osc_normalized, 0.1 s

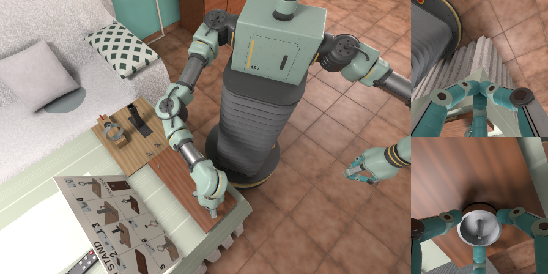R 582 -54 817, -1 -1 -100, -3 100 -1, 50, tips 0 -32 146, 29 16 146, -29 17 146. L 381 360 979, 2 -20 -98, 48 86 -17, 0, tips 0 8 147, 7 -3 147, -6 -3 147. Base. Camera 771 2 1656, -47 -18 -87, -34 94 -1

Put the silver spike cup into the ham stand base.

[-0.001, 0.000, -0.017, 0.000, 0.000, 0.000, 0.50, 0.000, 0.000, 0.000, 0.000, 0.000, 0.000, 0.000, 0.000, 0.000, 0.000, 0.000, 0.000, 0.000, 0.000, 0.000, 1.00, 0.000, 0.000, 0.000, 0.000, 0.000, 0.000, 0.000, 0.000, 0.000, 0.000, 0.000, 0.000]
